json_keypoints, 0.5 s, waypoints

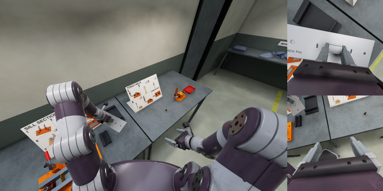R 295 -175 1110, 55 41 -73, 59 -81 -1, 94. L 451 294 1028, 36 -16 -92, -44 -90 -2, 40. Base. Camera 25 3 1711, 72 2 -69, 3 -100 0
{"right": {"points": [229.4, -223.9, 1198.4, 261.2, -129.2, 1110.9, 328.6, -221.2, 1110.1]}, "left": {"points": [408.0, 313.5, 1138.0, 438.1, 267.6, 1027.1, 464.5, 321.3, 1028.2]}, "base": [0.0, 0.0, 0.000]}

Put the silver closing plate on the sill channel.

{"right": {"points": [228.2, -223.9, 1198.7, 260.2, -129.3, 1111.2, 327.5, -221.3, 1110.5]}, "left": {"points": [223.4, 347.3, 1193.4, 271.9, 331.7, 1082.0, 266.6, 380.7, 1083.7]}, "base": [-0.1, -0.1, 0.000]}
